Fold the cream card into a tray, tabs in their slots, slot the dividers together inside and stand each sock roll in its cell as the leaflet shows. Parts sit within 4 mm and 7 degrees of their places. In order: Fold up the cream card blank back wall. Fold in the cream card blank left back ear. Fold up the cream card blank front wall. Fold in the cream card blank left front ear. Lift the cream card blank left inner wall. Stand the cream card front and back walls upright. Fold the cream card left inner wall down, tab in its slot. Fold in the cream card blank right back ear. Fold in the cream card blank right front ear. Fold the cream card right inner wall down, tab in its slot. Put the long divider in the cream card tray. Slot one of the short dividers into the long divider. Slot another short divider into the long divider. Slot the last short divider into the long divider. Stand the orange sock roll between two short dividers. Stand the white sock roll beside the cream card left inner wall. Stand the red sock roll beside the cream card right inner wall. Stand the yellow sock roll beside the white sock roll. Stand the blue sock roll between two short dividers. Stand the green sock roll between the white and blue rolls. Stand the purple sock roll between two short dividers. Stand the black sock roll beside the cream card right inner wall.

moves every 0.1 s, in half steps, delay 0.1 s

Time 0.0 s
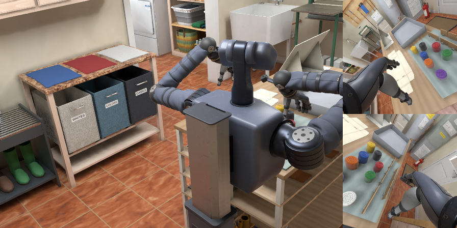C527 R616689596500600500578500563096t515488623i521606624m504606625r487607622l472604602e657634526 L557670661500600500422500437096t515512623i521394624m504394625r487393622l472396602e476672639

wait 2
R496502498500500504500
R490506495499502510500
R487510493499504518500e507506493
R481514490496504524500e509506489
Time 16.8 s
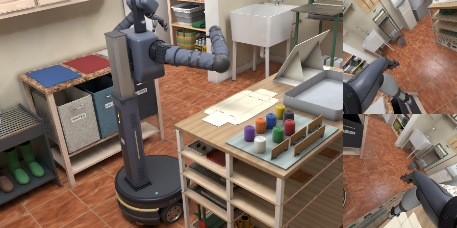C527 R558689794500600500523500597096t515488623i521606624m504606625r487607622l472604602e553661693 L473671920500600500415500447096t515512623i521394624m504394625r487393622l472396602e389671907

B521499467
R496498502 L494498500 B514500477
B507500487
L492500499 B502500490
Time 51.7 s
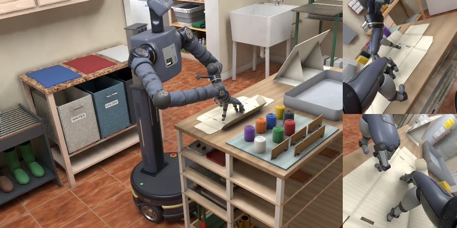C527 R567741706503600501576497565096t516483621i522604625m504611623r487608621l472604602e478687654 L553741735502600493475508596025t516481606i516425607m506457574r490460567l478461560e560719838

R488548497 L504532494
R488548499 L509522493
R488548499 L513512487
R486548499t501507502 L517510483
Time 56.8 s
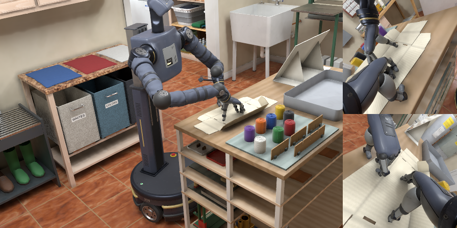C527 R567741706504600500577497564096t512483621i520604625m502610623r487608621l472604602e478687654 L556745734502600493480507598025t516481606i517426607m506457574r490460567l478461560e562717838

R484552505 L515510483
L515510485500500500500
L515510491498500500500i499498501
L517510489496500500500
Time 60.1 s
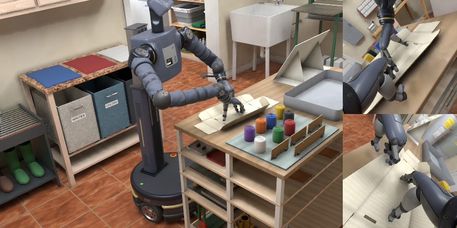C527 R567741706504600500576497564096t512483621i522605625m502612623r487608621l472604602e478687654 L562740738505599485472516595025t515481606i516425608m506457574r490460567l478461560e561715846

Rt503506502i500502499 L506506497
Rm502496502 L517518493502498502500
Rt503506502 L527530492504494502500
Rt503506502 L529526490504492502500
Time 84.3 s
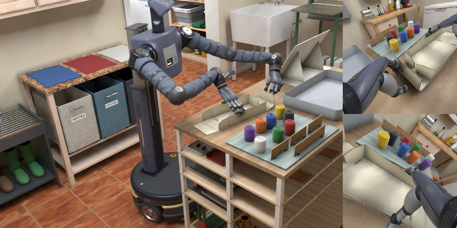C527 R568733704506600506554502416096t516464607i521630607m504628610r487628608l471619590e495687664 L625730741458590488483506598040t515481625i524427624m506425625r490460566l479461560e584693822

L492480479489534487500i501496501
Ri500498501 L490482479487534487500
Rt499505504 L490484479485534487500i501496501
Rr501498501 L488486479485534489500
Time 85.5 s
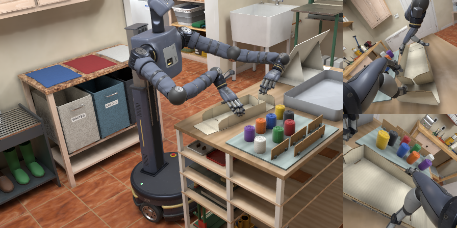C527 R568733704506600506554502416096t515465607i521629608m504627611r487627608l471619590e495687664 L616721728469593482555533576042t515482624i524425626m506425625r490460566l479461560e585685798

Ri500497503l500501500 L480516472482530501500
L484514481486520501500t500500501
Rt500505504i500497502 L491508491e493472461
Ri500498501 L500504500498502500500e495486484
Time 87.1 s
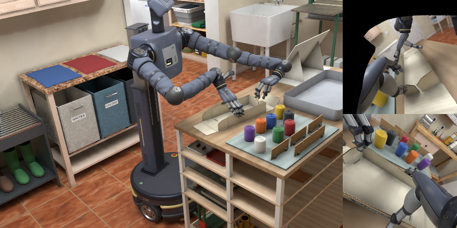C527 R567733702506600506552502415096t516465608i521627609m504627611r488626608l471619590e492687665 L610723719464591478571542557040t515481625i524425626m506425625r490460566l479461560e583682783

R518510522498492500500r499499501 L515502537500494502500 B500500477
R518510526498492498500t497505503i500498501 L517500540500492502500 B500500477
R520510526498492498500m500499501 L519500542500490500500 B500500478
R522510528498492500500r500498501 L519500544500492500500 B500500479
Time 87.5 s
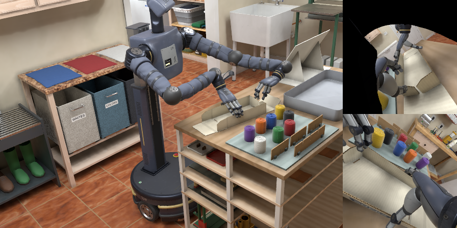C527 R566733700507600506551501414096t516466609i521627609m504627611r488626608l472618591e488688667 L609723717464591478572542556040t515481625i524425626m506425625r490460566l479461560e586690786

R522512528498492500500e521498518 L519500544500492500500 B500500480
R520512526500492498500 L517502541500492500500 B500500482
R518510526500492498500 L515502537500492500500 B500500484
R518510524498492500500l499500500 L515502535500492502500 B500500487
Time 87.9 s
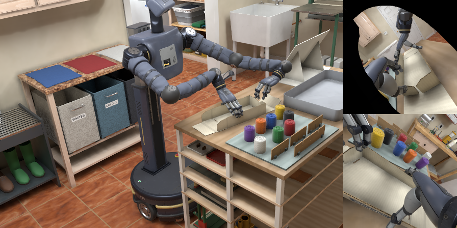C527 R566733701506600506551502414096t515466608i521627609m504626611r487626608l472618591e487687669 L609723717464591478572542556040t515481625i524425626m506425625r490460566l479461560e587692787

R518512524498492500500t499504502 L514502531500494502500 B500500490
R514510521 L512502527500496500500 B500500494
R512510519500494498500t501504503 L510500521500496500500
R511510515t502505503 L509502517
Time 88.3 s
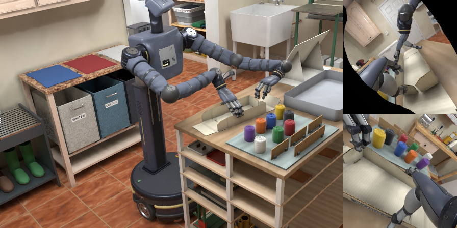C527 R567733702506600506552502414096t513465608i521627608m504627611r487626608l471618591e487687671 L610723719464591477571542557040t515481625i524425626m506425625r490460566l479461560e588695790

R509510511498496500500 L507502513500498500500
L505500508500498500500
R504510504
Rt502505504i500499501l500501499
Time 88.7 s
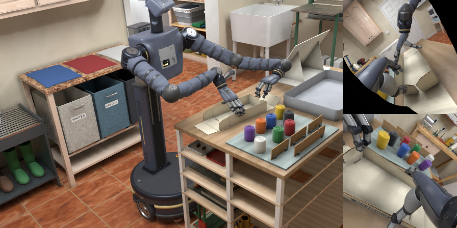C527 R569733704506600506554502416096t514465607i521627609m504626611r487626608l471618591e488687673 L611723722465591477570542558040t515481625i524425626m506425625r490460566l479461560e588695793

hold
hold
hold
R502500500500500500500l500499501 L506480504500500498500
Rr501498502 L515462513502500496500
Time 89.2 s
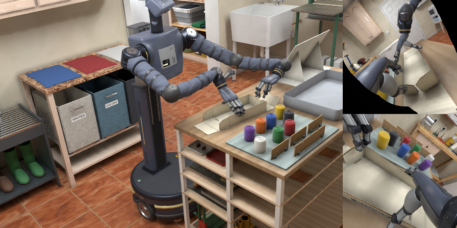C527 R569733704506600506554502416096t514466608i520628608m504627611r487626608l471619591e488687673 L611723723465591477570542558040t515481625i524425626m506425625r490460566l479461560e588696793

Ri500498502 L535474535507500489500
Rt500503502r500497502 L552502554512502481500
Rr500496502 L559518563514502477500
L559520561512502477500
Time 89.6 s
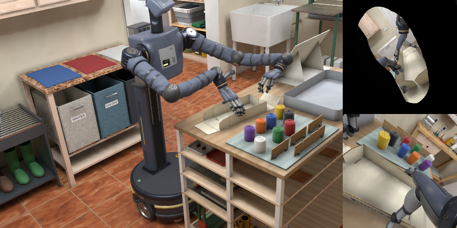C527 R569732704506600506554502416096t516467609i521628609m504626611r487626609l471618592e488687673 L618719729472594481573534560040t515481625i524425626m506425625r490460566l479461560e590691796

L546524548509502483500
Rr501497502 L533526535507500489500
Rt499503502 L518532520505500492500
Ri501498501 L509536509
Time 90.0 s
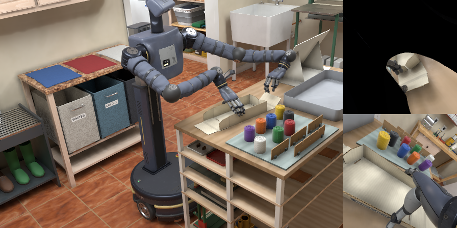C527 R569732704506600506554502416096t516466609i520627609m504626611r487625609l471618592e488687673 L629724740484598488577520561040t515481625i524425626m506425625r490460566l479461560e593687799

L504538502502500498500
Rr501496502 L502536500
L500522500
hold
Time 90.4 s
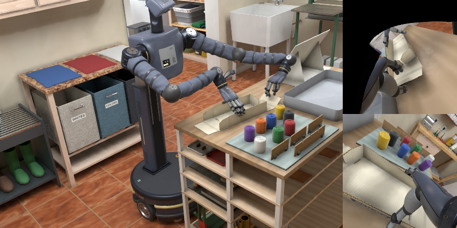C527 R569732704506600506554502416096t515466609i521627609m504626611r487625610l471618592e488687673 L630732741486598489577518561040t515481625i524425626m506425625r490460566l479461560e592688798

hold
Rr500497502
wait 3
Rr501496502
L500498500
hold
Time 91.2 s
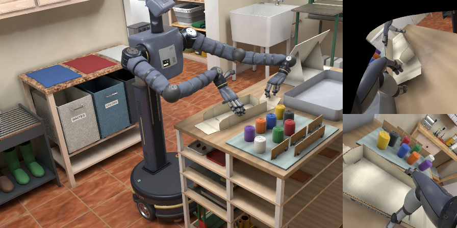C527 R569732704506600506554502416096t515466609i521627609m504626611r488625610l471618592e488687673 L630733741486598489577517561040t515481625i524425626m506425625r490460566l479461560e592689798

hold
R500504500
Ri500499501 L498502498t500494499i500507499m500505500
L492502495500502500500
L489502491t500495500i500507500m500505500
L489500491t500497500i500505500m500505500
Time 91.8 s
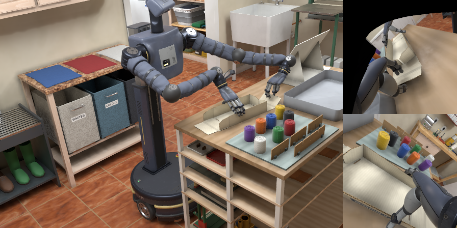C527 R569733704506600506554502416096t515466609i521627609m504626611r488625610l471618592e488687673 L630733741486598489578517561032t515477624i524430625m506429625r490460566l479461560e592689798

L491500491t500497500i500505500m500505500
L491500493t500502500i500506500m500505500
L491500493i500505500m500505500
L490500495i500505500m500505500
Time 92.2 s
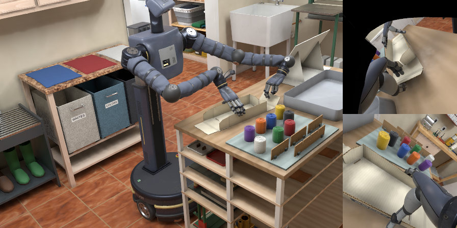C527 R569733704506600506554502416096t515466609i521627609m504626611r488625610l471618592e488687673 L627733739486598489578517560024t515475624i524436625m506435625r490460566l479461560e591691799

L492500495i500506500m500505500
L494500496i500505500m500505500
L494500496i500506500m500505500
Rr500497502 Li500506500m500505500
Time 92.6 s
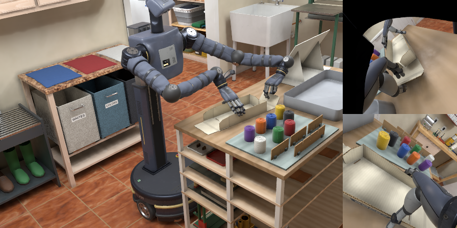C527 R569733704506600506554502416096t515466609i521627609m504626611r488625610l471618592e488687673 L626733738486598489578517560021t515478625i524443626m506441625r490460566l479461560e591692799

Lm500505500
Lm500505500
Rt500502501r500496502 Lt500496500m500500499
Lt500491499i499503499m500501499r500500499l500500499
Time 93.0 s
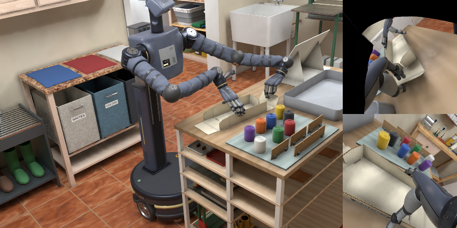C527 R569733704506600506554502416096t515466609i521627609m504626611r487625610l471618592e488687673 L625733738486598489578517560016t515478625i524449626m506447625r490460566l479461560e590692799

Lt501484496i498506497m500503497r500500497l500500497
Rt500503502 Lt502479494i497509496m500507496l501500497
Lr500500497
Lt501487496i498508497m499506498r500500497l501499497
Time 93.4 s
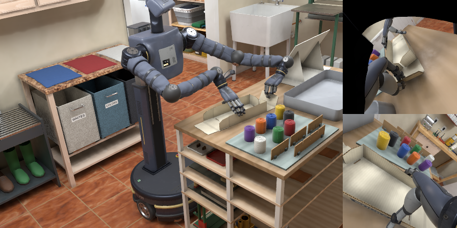C527 R569733704506600506554502416096t515466608i521627609m504626611r487625610l471618592e488687673 L625733738486598489578517560001t515467622i523453624m506450622r490460564l479461557e590692799

Li498509497
Lt501486496r500500497
L498496500500500498500t501485496i497509496m500506498r500500497l500500498
Rr501497502 L496490498502500496500t502483495m500506498l500500498
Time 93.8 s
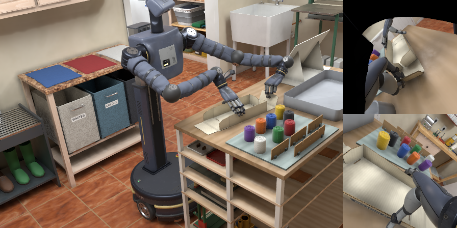C527 R569732704506600506554502416096t515466608i521627609m504626611r487625610l471618592e488687673 L625732738486598489578518560000t515467623i523454624m505452623r490460561l479460555e590692799

L492482495505500492500t502482495m500507498r500499497l500500498
Ri500499500 L491474493507500491500
Rr501496502 L487468491507500491500
L481464486509500489500i496509496m499507496r499499499l500499499e505492512
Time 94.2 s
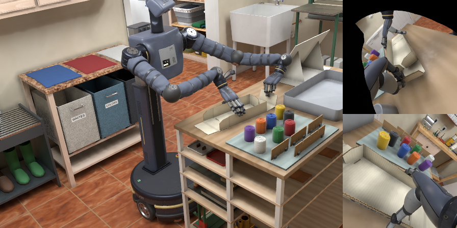C527 R569732704506600506554502416096t515465608i521628609m504626611r487626610l471618592e488687673 L624729737491599492578512561000t515467624i523454624m506453624r490459557l479460552e590693801

Rl500501499 L473464484511500487500
L470462479511500487500
L466464477511500489500t502483494r500498499l500499499
L464470475509500489500
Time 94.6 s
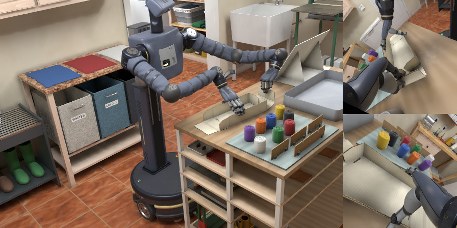C527 R569732704506600507554502416096t515464607i520629607m504628611r487627608l471618591e488687672 L619722734500600500579500561000t515467624i520454624m506453624r490459557l478459551e591692803

Rt499505503i500498502 L462478475509500489500
L464484475509500487500e506486497
L464488475509500489500m499508495e506484497
Rr500497502 L466492477509498491500e503492492
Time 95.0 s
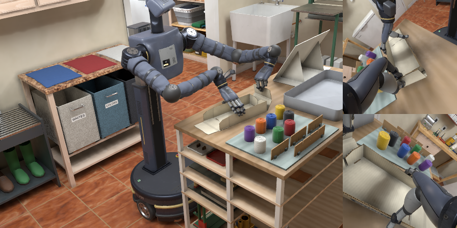C527 R569732704506600506554502416096t515466608i521627609m504626611r488625610l471619591e488687672 L612717729510599507579488561000t515467624i520454624m506453624r490457556l478458551e592690802

L470496479507500493500
L475498484504500494500
L483498491502500496500
Rr501496502
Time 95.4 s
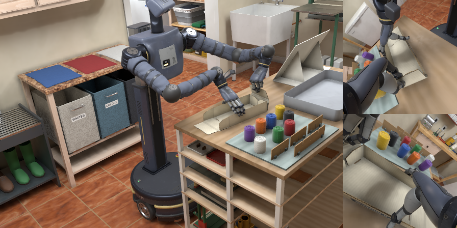C527 R569732704506600506554502416096t515466609i521627609m504626611r487625610l471619591e488687673 L606716726516598512577480560000t515467624i520454624m505453624r490457556l478458551e592689800

hold
L500500498
Rr500497502 L500500498500500500500t501485495
Rt500504503 L506498502500500502500t500493498i501504498m500504498
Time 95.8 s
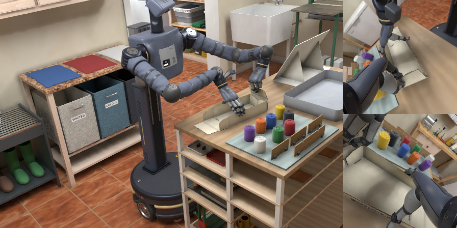C527 R569732704506600506554502416096t515466609i521627609m504626612r487625610l471619591e488687673 L605716725517598512577479560000t515467624i520454624m505453624r490457556l478458551e592690800

L515496509498500504500t500501500i500499500m500499500
L525494514496500506500t500502500i500498500m500498500
Rr501496502 L527494516496500506500t500502500i499495501m500496500
L527492516496498506500t500502499i499493501m500495500
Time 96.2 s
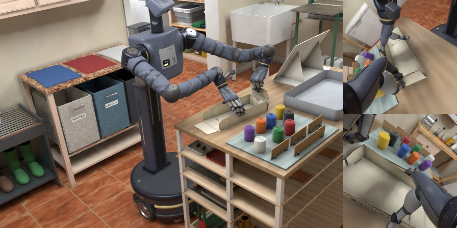C527 R569732704506600506554502416096t515467609i521627609m504626611r487625610l471619591e488687673 L608716727514598511578482560001t514470624i520455624m505452624r490457556l478458551e592689800

L527490516495496508500t501508500i499479502m500485501r500501502l500501501
L529488516493492511500t501518500i500473501m500479501r500502506l501502505
Ri501499501r500496502 L533484519489486515500t501515501i503477500m500480501r500501504l500502504
L538480523486480519500t500509500i504486499m501488500r500503504l501502504
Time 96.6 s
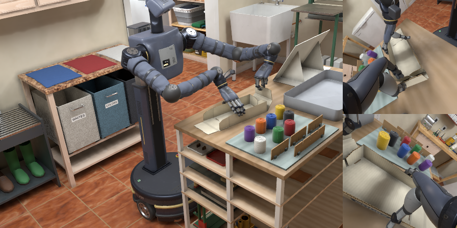C527 R569732704506600506554502416096t515467609i521627609m504626611r487625610l471619591e488687673 L614713730506600506576491564033t515482624i519434626m505434625r490459559l478460553e593688803

Rt499503502 L542478526486478521500t500501500r500502504l501501504
L542484526484476521500t500496500i502498500
L538492523484476521500t500495500m500499500
L534504521486474521500r500500502l500500502
